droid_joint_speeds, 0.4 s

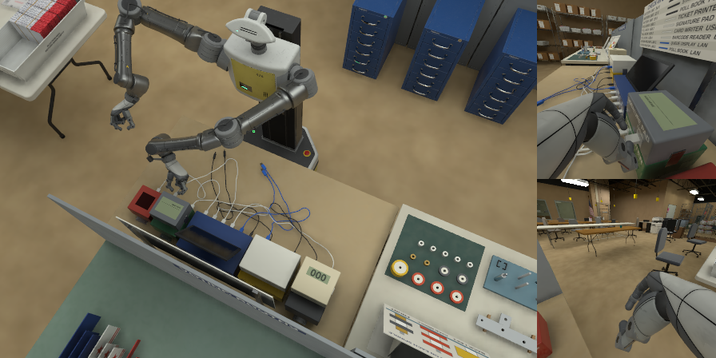R joints 117 105 -123 122 -126 55 -56, 555 -463 222, 46 26 -85, 50 -87 0, 10, tips 17 32 122, 18 70 123, 7 47 80, -11 43 71. L joints 95 -6 -87 41 -126 103 -11, 693 -129 112, 62 3 -78, 4 -100 -1, 11, tips 17 -33 122, 18 -72 123, 7 -48 70, -11 -46 61. Torso joints 681. Base. Camera 1135 671 1838, -36 -23 -90, -45 89 -5

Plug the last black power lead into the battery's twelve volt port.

[0.00, 0.00, 0.00, 0.00, 0.00, 0.00, 0.00, 0.91, 0.000, 0.000, 0.000, 0.000, 0.000, 0.000, 0.000, 0.000, 0.000, 0.000, 0.000, 0.000, 0.11, 0.42, -0.03, 1.00, 0.05, -0.03, 0.10, 0.86, 0.000, 0.000, 0.000, 0.000, 0.004, 0.000, -0.002, 0.001, 0.018, 0.000, 0.003, 0.015, 0.000, 0.000, 0.000, 0.000]
